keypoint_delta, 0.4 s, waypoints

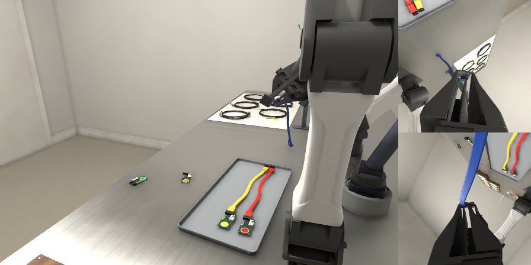R 236 190 766, -86 28 -42, 49 68 -55, 13. L 200 181 713, -6 66 75, -52 -66 54, 24. Camera 1193, -1 35 94, 100 2 0

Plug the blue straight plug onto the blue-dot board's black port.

R497501499506509493497495504 L499501499503508493493494504
